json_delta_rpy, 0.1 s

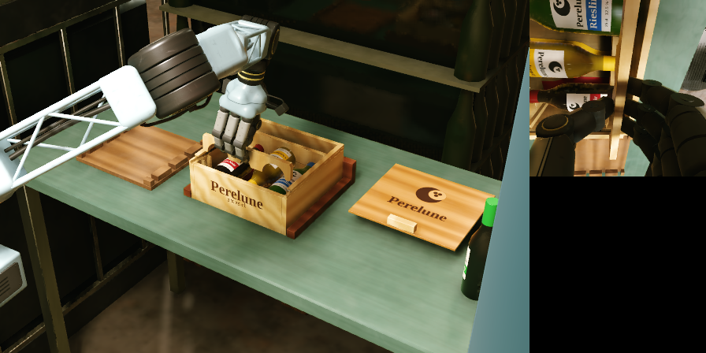R 775 -199 1048, -8 14 -99, -100 4 9, 6, tips 0 -15 176, 30 15 178, 0 14 178, -30 13 179. Base. Camera -517 -1005 1943, 73 42 -54, 49 -87 0

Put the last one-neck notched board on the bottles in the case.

{"arm": {"position": {"x": 0.4, "y": 0.1, "z": -12.2}, "rotation": {"roll": 0.0, "pitch": 1.0, "yaw": 0.2}, "grip": 0.00, "index": {"index_x": 0.0, "index_y": 1.0, "index_z": 0.0}, "middle": {"middle_x": 0.0, "middle_y": 1.6, "middle_z": 0.5}, "ring": {"ring_x": 0.0, "ring_y": 0.9, "ring_z": 0.5}}}
